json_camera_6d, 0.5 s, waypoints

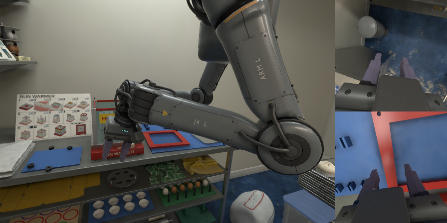R -47 83 1264, -5 97 25, 34 25 -91, 56. L -164 135 554, -36 87 34, 87 18 46, 42. Base. Camera 482, 5 -97 -25
{"right": {"position": [-0.047, 0.083, 1.264], "rotation": [0.941, -0.041, 0.337, 0.336, 0.246, -0.909], "gripper": 0.056}, "left": {"position": [-0.164, 0.135, 0.554], "rotation": [-0.335, -0.466, 0.819, 0.870, 0.182, 0.459], "gripper": 0.042}, "base": [0.000, 0.000, 0.000]}

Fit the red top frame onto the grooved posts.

{"right": {"position": [-0.046, 0.083, 1.264], "rotation": [0.941, -0.043, 0.336, 0.336, 0.246, -0.909], "gripper": 0.056}, "left": {"position": [-0.163, 0.135, 0.555], "rotation": [-0.334, -0.467, 0.818, 0.870, 0.181, 0.459], "gripper": 0.042}, "base": [0.025, 0.009, -0.052]}
